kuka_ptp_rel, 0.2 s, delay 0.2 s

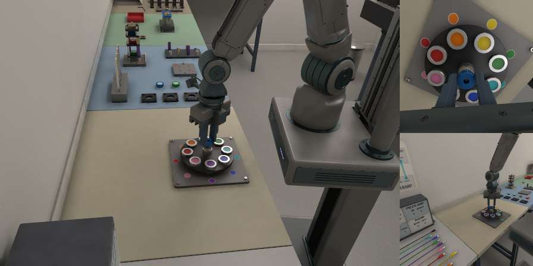R joints -33 20 -13 135 10 26 56, 386 125 930, 0 0 -100, -70 -71 0, 27. Torso joints 556. Base. Camera 414 880 1490, 0 -81 -58, -100 -3 5

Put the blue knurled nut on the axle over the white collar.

PTP_REL {A1 -5.23, A2 0.76, A3 -5.80, A4 0.05, A5 4.58, A6 0.51, A7 18.69}
GRIP(0.3)
